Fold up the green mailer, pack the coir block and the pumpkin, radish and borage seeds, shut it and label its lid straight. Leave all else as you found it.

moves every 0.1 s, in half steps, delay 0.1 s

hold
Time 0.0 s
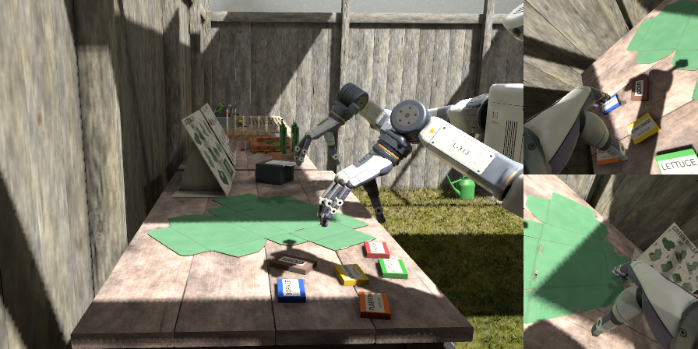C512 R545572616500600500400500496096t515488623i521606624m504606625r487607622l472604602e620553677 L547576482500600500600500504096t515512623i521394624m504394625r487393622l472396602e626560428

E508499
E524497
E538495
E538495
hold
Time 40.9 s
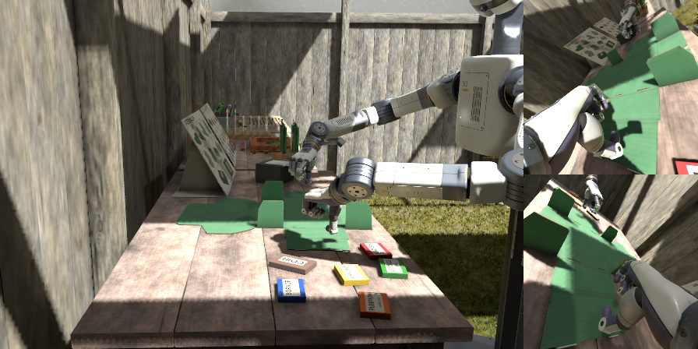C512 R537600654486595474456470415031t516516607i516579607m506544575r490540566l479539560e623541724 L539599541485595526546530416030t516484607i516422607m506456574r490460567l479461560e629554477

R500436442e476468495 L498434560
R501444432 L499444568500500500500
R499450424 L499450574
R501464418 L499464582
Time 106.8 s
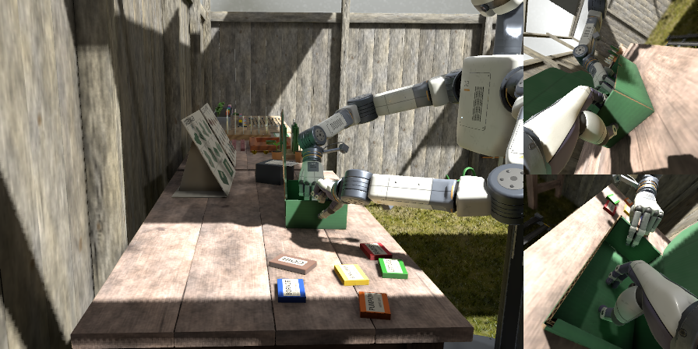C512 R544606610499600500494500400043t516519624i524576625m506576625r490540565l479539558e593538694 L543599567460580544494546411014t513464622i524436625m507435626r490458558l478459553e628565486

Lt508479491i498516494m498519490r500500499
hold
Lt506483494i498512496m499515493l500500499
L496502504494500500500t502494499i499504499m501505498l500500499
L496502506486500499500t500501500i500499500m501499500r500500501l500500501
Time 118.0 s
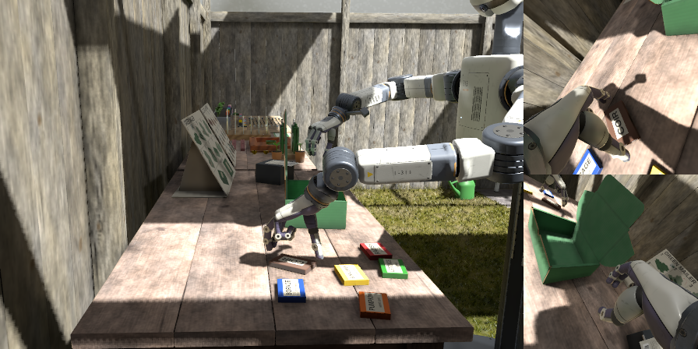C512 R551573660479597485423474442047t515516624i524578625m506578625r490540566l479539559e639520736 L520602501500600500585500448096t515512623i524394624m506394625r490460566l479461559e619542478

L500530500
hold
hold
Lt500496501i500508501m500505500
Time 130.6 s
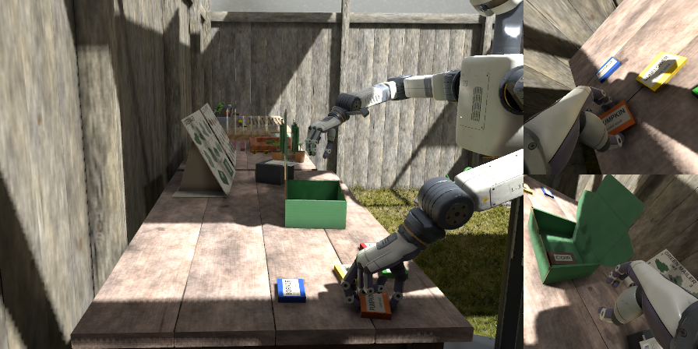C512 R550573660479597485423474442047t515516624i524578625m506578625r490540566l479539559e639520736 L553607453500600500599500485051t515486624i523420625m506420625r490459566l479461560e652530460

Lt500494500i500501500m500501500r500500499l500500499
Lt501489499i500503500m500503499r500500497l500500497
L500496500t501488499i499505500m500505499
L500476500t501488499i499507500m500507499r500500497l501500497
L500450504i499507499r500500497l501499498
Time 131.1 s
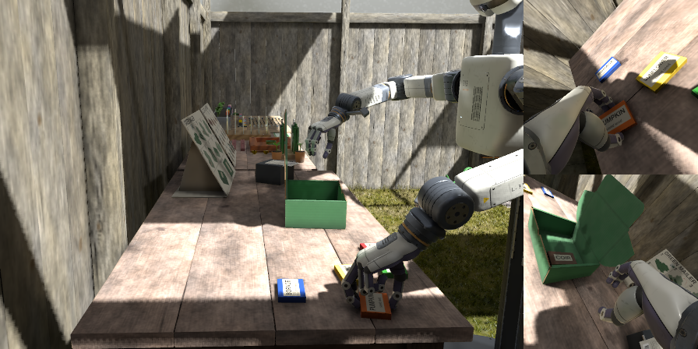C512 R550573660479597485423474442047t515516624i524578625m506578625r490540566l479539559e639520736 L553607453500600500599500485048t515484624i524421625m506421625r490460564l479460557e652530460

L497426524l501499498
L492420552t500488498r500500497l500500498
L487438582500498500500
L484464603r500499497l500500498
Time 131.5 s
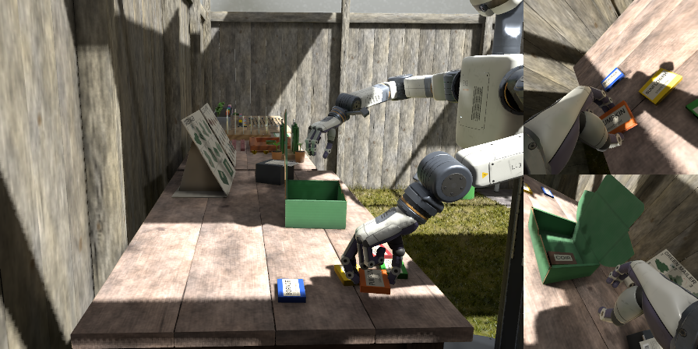C512 R551573659479597485423474442047t515516624i524578625m506578625r490540566l479539559e639520736 L553594458500600500599500485048t515485625i523422625m506422625r490460561l479460555e655526459

L484482611500498498500
L481486613
L481486615502498500500r500499498l500499498
L483486613
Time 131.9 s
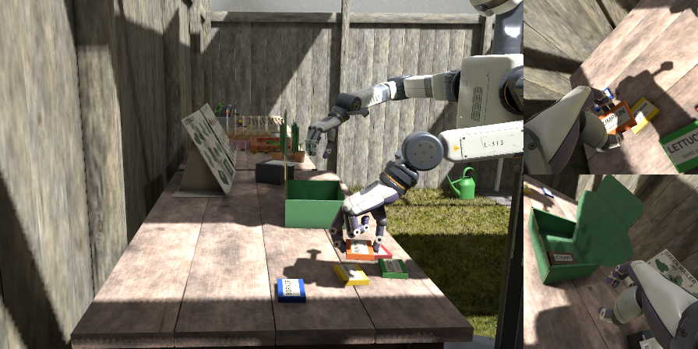C512 R550573660479597485423474442047t515516624i524578625m506578625r490540566l479539559e639520736 L549588480500600500599500486047t515484624i523422625m506422626r490459558l479460553e652526459

L483484615502498500500e453514514
L483486615500498500500r500499499l500499499e445512518
L481486613500496500500e439518524
L483486615
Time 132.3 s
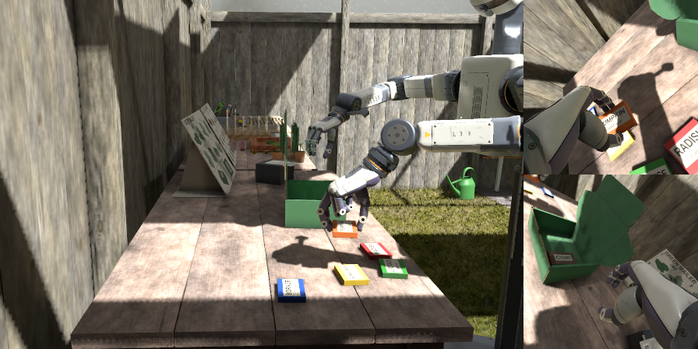C512 R551573660479597485423474442047t515516624i524578625m506578625r490540566l479539559e639520736 L546586500500600500599500487047t515484624i523422625m506422626r490458557l478459551e644529462

L483484615
L483484613500498500500
L483486613
L483486615500498500500
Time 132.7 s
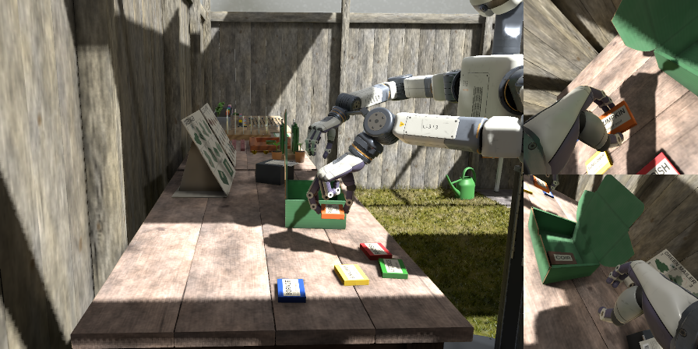C512 R550573660479597485423474442047t515516624i524578625m506578625r490540566l479539559e639520736 L543583523500600500599500489047t515484624i523422625m506422626r490457556l478458551e630534469

L485488614500498500500e424514559
L491490616500498500500
L497492616500498500500
L501494618500498500500
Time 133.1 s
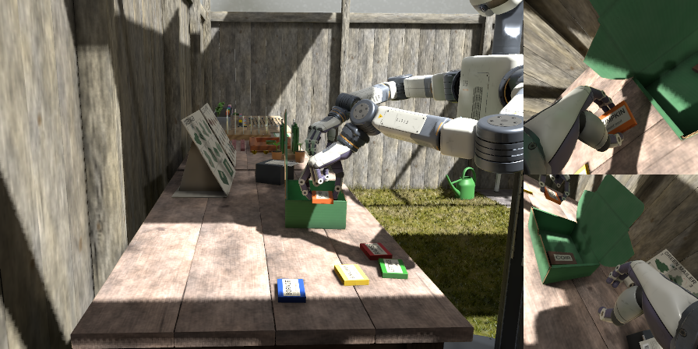C512 R550573660479597485423474442047t515516624i524578625m506578625r490540566l479539559e639520736 L540580549500600500600500491047t515484624i523422625m506422626r490457556l478458551e615538480

L501496616500498500500
L503500614500498500500e441510584
L504516604e453512576
L504538594e465522573
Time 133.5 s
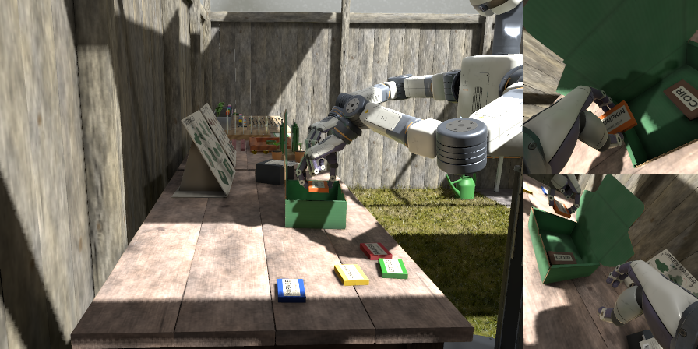C512 R550573660479597485423474442047t515516624i524578625m506578625r490540566l479539559e639520736 L540579573500600500600500493047t515484624i523422625m506422626r490457556l478458551e602541496

L504574558e488538550
L501598524e507546522
L500598500e516544507
L500578498e516536505
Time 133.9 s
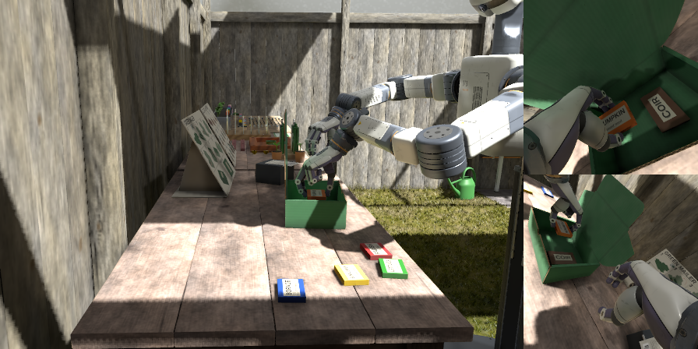C512 R550573660479597485423474442047t515516624i524578625m506578625r490540566l479539559e639520736 L540592586500600500600500493047t515484624i523422625m506422626r490457556l478458551e598548507

L500556500e512524504
L502542500
L500520500
L500506500
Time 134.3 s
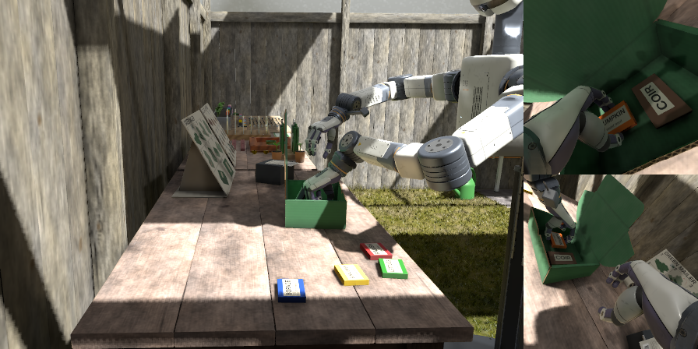C512 R551573660479597485423474442047t515516624i524578625m506578625r490540566l479539559e639520736 L541605586500600500600500493047t515484624i523422625m506422626r490457556l478458551e601553508

hold
hold
hold
Lt501494499i500503500m500503499
Lt500501500i500501500m500501500
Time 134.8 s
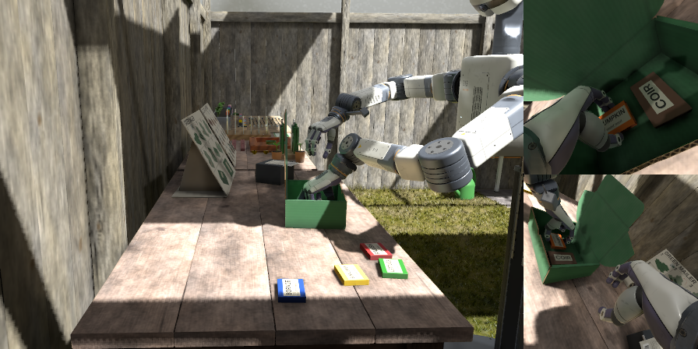C512 R551573660479597485423474442047t515516624i524578625m506578625r490540566l479539559e639520736 L541606586500600500600500493047t515484624i523422625m506422626r490457556l478458551e601554508

Lt500502500i500498500m500498500
Lt500504500i500496500m500495500
Lt500507500i500491500m500491500r500501502l500501501
Li500493500m500493500r500503503l501503503
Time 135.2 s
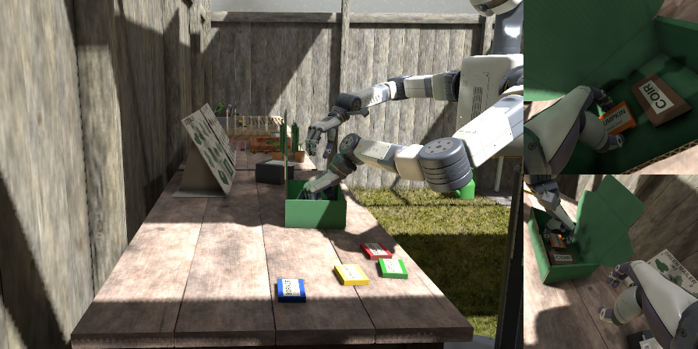C512 R550573660479597485423474442047t515516624i524578625m506578625r490540566l479539559e639520736 L541606586500600500600500493054t515488624i523419625m506418626r490457556l478458551e601554508

Lt500504500i500496500m500497500r500502506l500501504
Lt500501500r500501504l500501503
L500486500r500500503l501501506
L500462500r500500502
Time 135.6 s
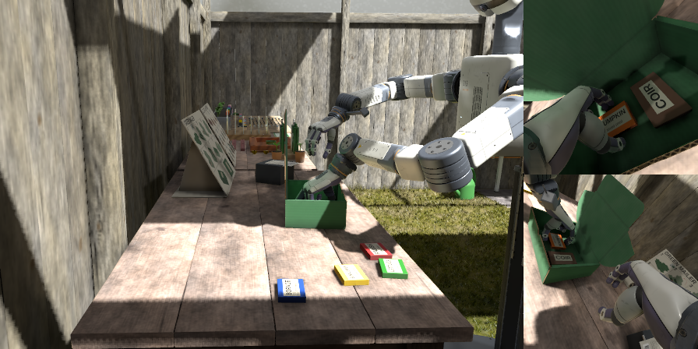C512 R550573660479597485423474442047t515516624i524578625m506578625r490540566l479539559e639520736 L541606586500600500600500493065t515493624i523413625m506413626r490460561l478460555e601554508

L500430500r500500502
L502402498r500500502e482458493
L503394484t500505500i500495500m500495500r500500502e485448481
L500400460r500500502e497450464
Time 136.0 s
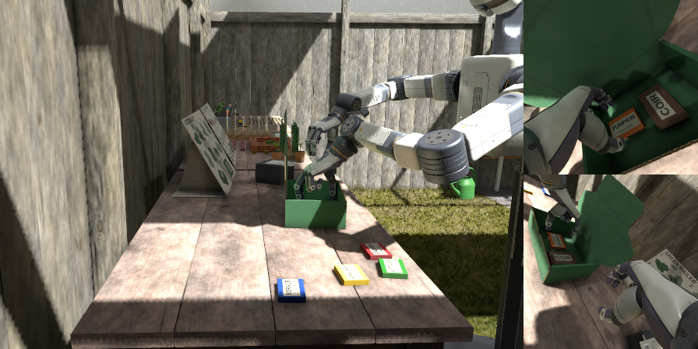C512 R550573660479597485423474442047t515516624i524578625m506578625r490540566l479539559e639520736 L541590585500600500600500493065t515493624i523413625m506413626r490460564l479461559e599549507

L497432428t500504500e518460441
L496466402500502498500i500499500
L495494384
L495506380500502500500
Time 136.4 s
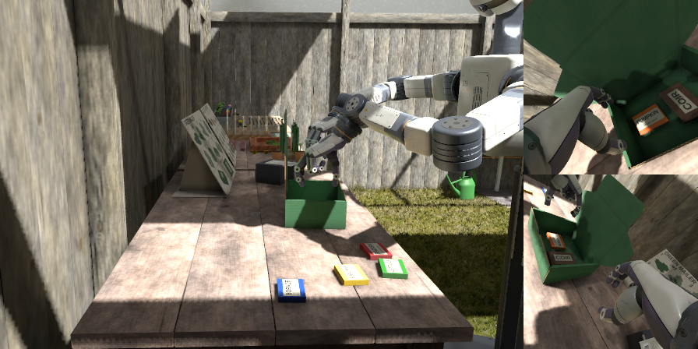C512 R551573660479597485423474442047t515516624i524578625m506578625r490540566l479539559e639520736 L540578570500600500600500492074t515498624i524409625m506409626r490460566l479461559e602540496

L507508384500502500500
L526512389500502500500e577484421
L552516402500502500500e587482421
L574520413500502500500e595478426
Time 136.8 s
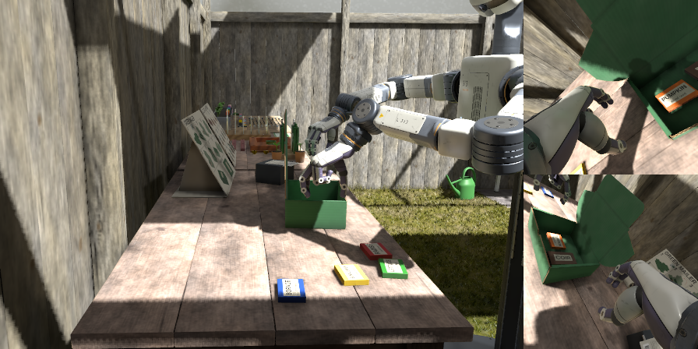C512 R550573660479597485423474442047t515516624i524578625m506578625r490540566l479539559e639520736 L543580547500600500600500491074t515498624i524408625m506409626r490460566l479461559e616538480

L589522428
L595524432500502500500
L589530436
L576538443500502498500
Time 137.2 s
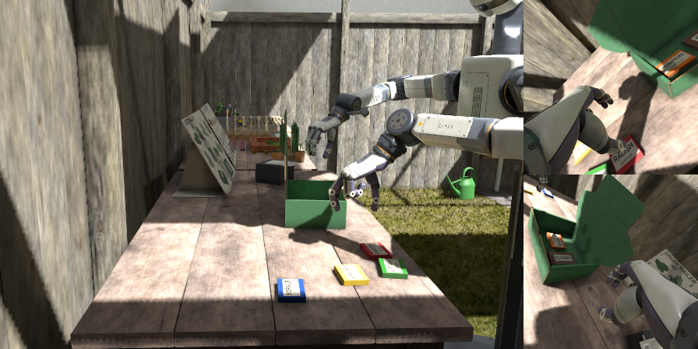C512 R550573660479597485423474442047t515516624i524578625m506578625r490540566l479539559e639520736 L561585532499600500599501489074t515498624i524409625m506409626r490460566l479461559e636534466

L556544458500502498500
L533546477
L512536490500502500500
L504520498
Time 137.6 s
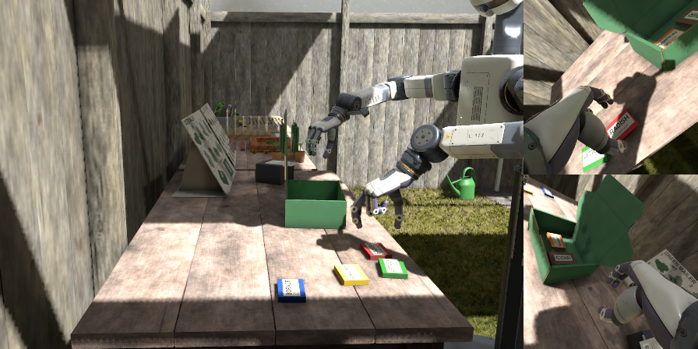C512 R551573660479597485423474442047t515516624i524578625m506578625r490540566l479539559e639520736 L571593524500600500599500488074t515498624i524409625m506409626r490460566l479461559e650530460

L500506500
hold
hold
L494512492500488500500
L491526484500474500500
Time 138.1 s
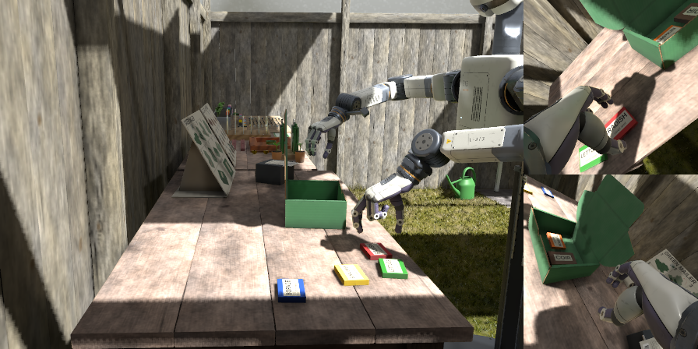C512 R551573660479597485423474442047t515516624i524578625m506578625r490540566l479539559e639520736 L571595524500600500599500487074t515498624i524409625m506409626r490460566l479461559e651530460

L491542482500470500500
L492548488500474500500
L496544494500484500500
L500534498
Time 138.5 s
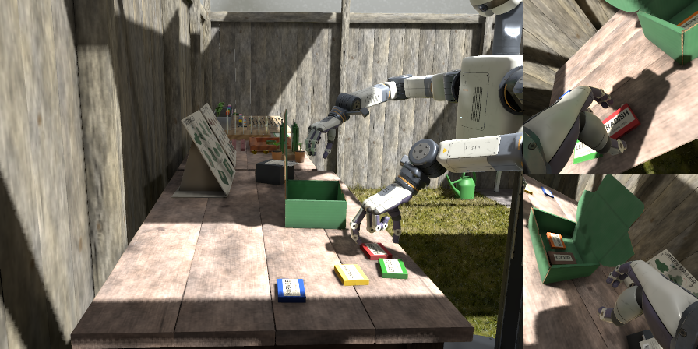C512 R550573660479597485423474442047t515516624i524578625m506578625r490540566l479539559e639520736 L569602521500600500600500505074t515498624i524409625m506409626r490460566l479461559e649534462

L500518500
hold
hold
L502500500t500495500i500505500m500505500
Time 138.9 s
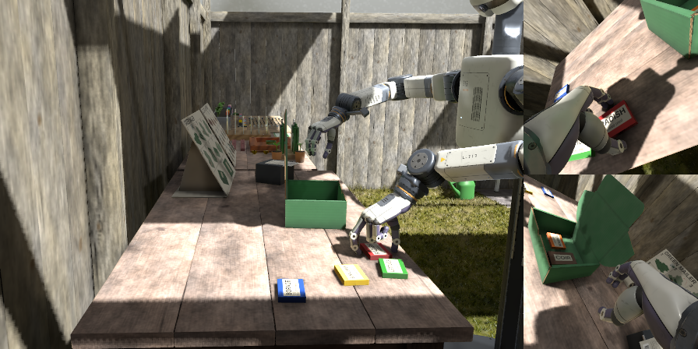C512 R550573660479597485423474442047t515516624i524578625m506578625r490540566l479539559e639520736 L569607521500600500600500508074t515498624i524409625m506409626r490460566l479461559e648537462

hold
Lt500495500i500505500m500505500
Lt500495500i500505500m500505500
Lt500495500i500505500m500505500
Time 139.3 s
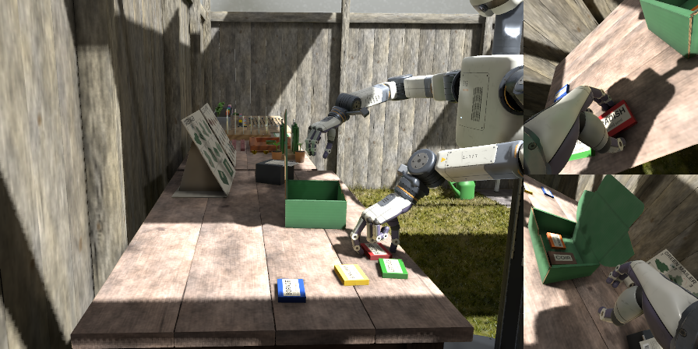C512 R551573660479597485423474442047t515516624i524578625m506578625r490540566l479539559e639520736 L570607521500600500600500508064t515493624i523414625m506414626r490460566l479461559e648537462

Lt500496500i500505500m500505500
Lt500496500i500505500m500505500
Lt500496500i500505500m500505500
Lt500496500i500505500m500506500
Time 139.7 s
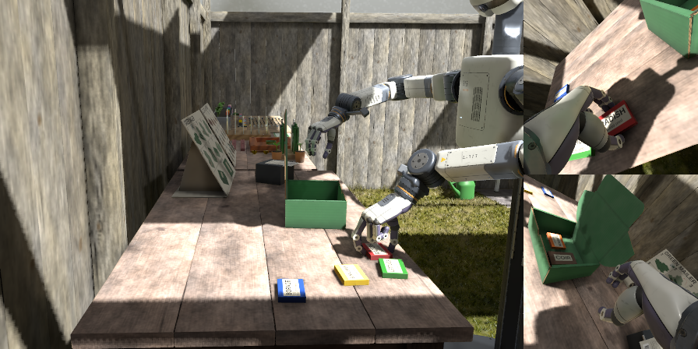C512 R550573660479597485423474442047t515516624i524578625m506578625r490540566l479539559e639520736 L570607521500600500600500508053t515488624i523420625m506420626r490460566l479461559e648537462

Lt500501500i500505500m500506500
Lt500497500i500501500m500501499
Lt500491500i500501500m500502499r500500499l500499499
Lt501486499i500502500m500503499r500500497l500500497
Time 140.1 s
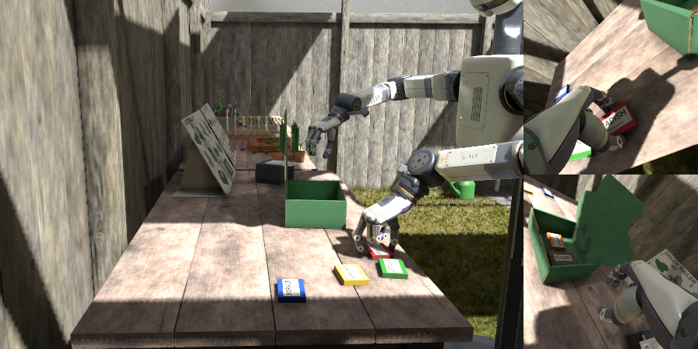C512 R550573660479597485423474442047t515516624i524578625m506578625r490540566l479539559e639520736 L570607521500600500600500508050t515488624i524423626m506423626r490460566l479461559e648537462

Li500504500m500505499
L498496500t501487498i499507499m500507498r500500497l501500497
L498476500m500508498r500500497
L496448502l501499498
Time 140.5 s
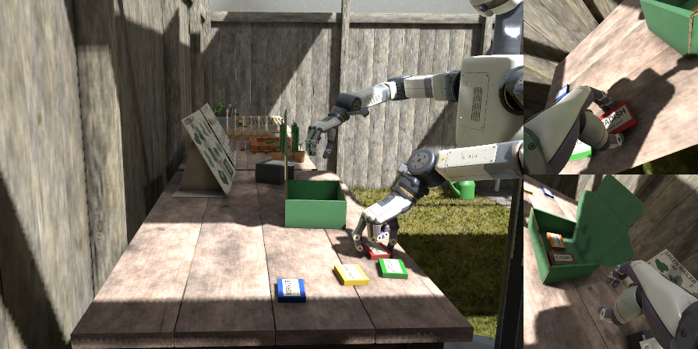C512 R550573660479597485423474442047t515516624i524578625m506578625r490540566l479539559e639520736 L569606521500600500600500508048t515485625i524422626m507423626r491460562l479461556e648537462

L483424513500502500500r500500497l500500498
L465414531500504500500e462488508
L442428552500506500500r499499497l500500498e429508527
L423448565e408520540
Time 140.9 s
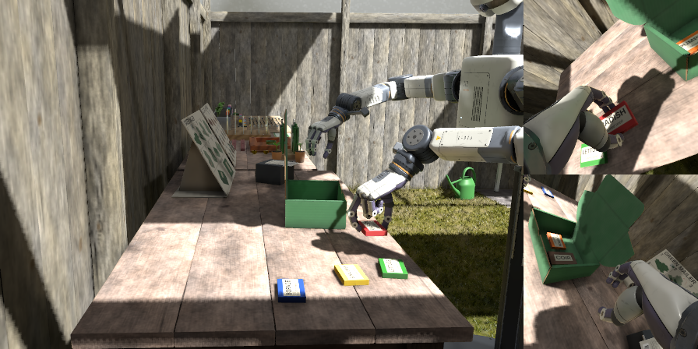C512 R551573659479597485423474442047t515516624i524578625m506578625r490540566l479539559e639520736 L566593524500600501600500507047t515486624i523423625m507423625r491460559l479461554e645534462

L417462573500504498500
L417466573500506500500r500499499l500499499
L423468581500506500500
L432472587500504500500
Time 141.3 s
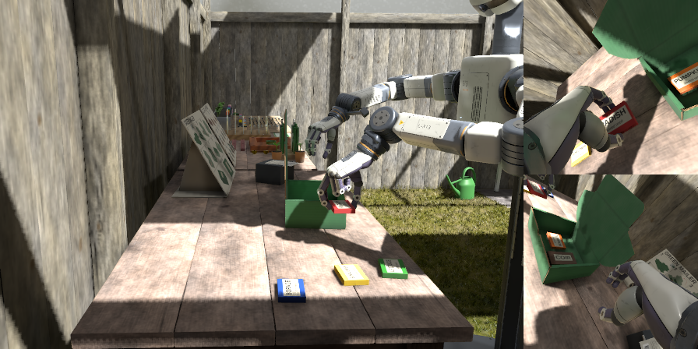C512 R550573660479597485423474442047t515516624i524578625m506578625r490540566l479539559e639520736 L548583539500600500600500503047t515486624i523423625m507423625r490459557l479460552e626538472

L452480600500504502500r500499499l500499499
L472486609500504502500e427506573
L493494614500506502500
L501494616500506502500
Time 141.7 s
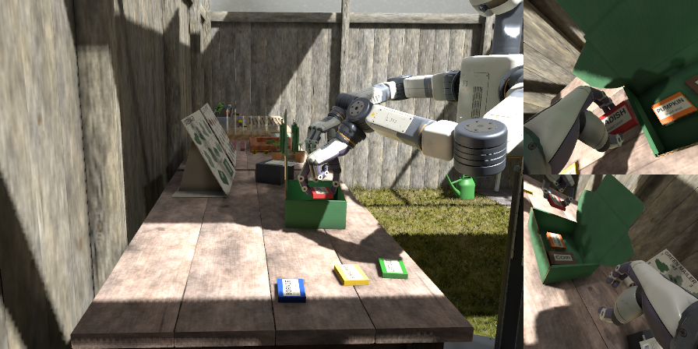C512 R550573660479597485423474442047t515516624i524578625m506578625r490540566l479539559e639520736 L540579560500600500600500500047t515486624i523423625m507423625r490458556l478459551e610541487

L507498616500504500500
L505498614500504500500e449506586
L505498618500506500500e452502590
L505498614e458500592
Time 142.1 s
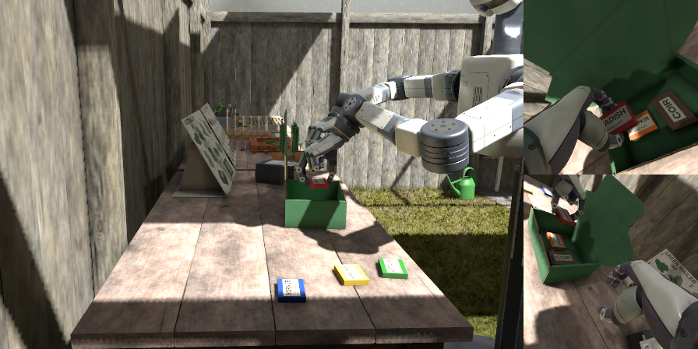C512 R550573660479597485423474442047t515516624i524578625m506578625r490540566l479539559e639520736 L541579581500600500600500497047t515486624i523423625m507423625r490458556l478459551e598543503

L507504614500504500500
L506516606500504500500
L505552578
L502584542
